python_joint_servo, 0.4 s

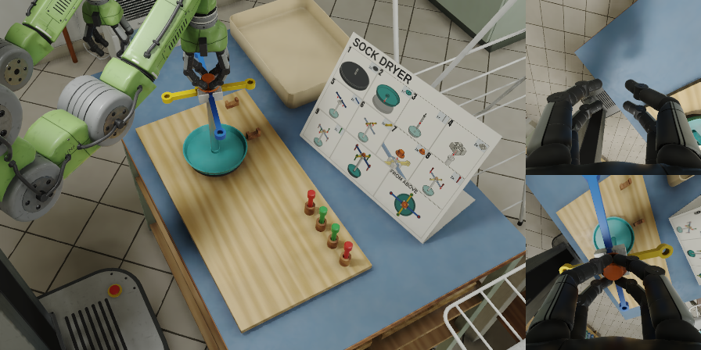R joints -28 7 72 39 109 160 162, 507 26 280, -1 -1 -100, 90 -43 0, 0, tips 19 -8 146, 18 8 147, -18 9 146, -18 -9 147. L joints 30 -25 59 78 120 148 -126, 384 375 153, 0 0 -100, 82 -58 0, 31, tips 19 24 147, 18 -24 147, -18 -24 147, -18 24 147. Torso joints 847. Base. Camera 190 -810 1108, 29 53 -80, 88 -47 0
right.servo_j([-0.484, 0.117, 1.250, 0.673, 1.899, 2.801, 2.833])
right.gripper.move(0.000)
right.move_thumb(0.019, -0.008, 0.146)
right.move_index(0.018, 0.008, 0.147)
right.move_middle(-0.018, 0.009, 0.146)
right.move_ring(-0.018, -0.009, 0.147)
left.servo_j([0.529, -0.432, 1.028, 1.368, 2.092, 2.583, -2.194])
left.gripper.move(0.031)
left.move_thumb(0.019, 0.024, 0.147)
left.move_index(0.018, -0.024, 0.147)
left.move_middle(-0.018, -0.024, 0.147)
left.move_ring(-0.018, 0.024, 0.147)
torso.move(0.847)
base.move(0.000, 0.000, 0.000)

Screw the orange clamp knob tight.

right.servo_j([-0.484, 0.112, 1.289, 0.628, 1.937, 2.760, 2.711])
right.gripper.move(0.027)
right.move_thumb(0.018, -0.021, 0.146)
right.move_index(0.018, 0.021, 0.146)
right.move_middle(-0.018, 0.021, 0.146)
right.move_ring(-0.018, -0.021, 0.146)
left.servo_j([0.529, -0.429, 1.026, 1.366, 2.093, 2.581, -2.192])
left.move_thumb(0.019, 0.023, 0.147)
left.move_index(0.018, -0.023, 0.146)
left.move_middle(-0.018, -0.025, 0.148)
